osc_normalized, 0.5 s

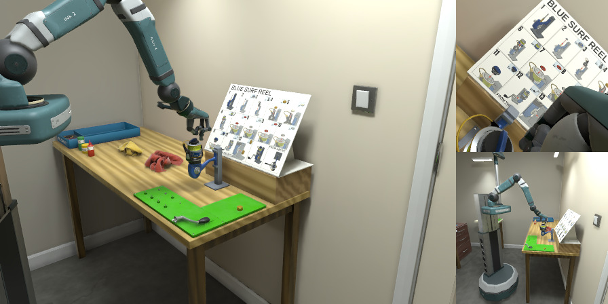R 559 318 1031, 12 7 -99, 85 51 14, 0, tips 21 44 81, 17 48 125, 6 44 75. Base. Camera 419 -990 1391, 17 94 -30, 98 -18 0

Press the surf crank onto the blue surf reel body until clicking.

[0.013, -0.020, 0.030, 0.001, 0.001, -0.012, 1.00, 0.000, 0.000, 0.000, 0.000, 0.000, 0.000, 0.000, 0.000, 0.000, 0.000, 0.000, 0.000]
